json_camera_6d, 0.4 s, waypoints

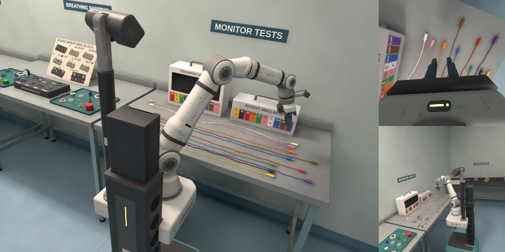R 478 -6 1314, 22 86 45, -2 47 -88, 25. Base. Camera 1557, 7 -88 -47
{"arm": {"position": [0.478, -0.006, 1.314], "rotation": [0.975, -0.186, -0.124, -0.023, 0.469, -0.883], "gripper": 0.025}, "base": [0.000, 0.000, 0.000]}

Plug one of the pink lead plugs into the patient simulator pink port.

{"arm": {"position": [0.514, 0.048, 1.404], "rotation": [0.841, -0.104, -0.532, -0.457, 0.391, -0.799], "gripper": 0.025}, "base": [0.000, 0.000, 0.000]}
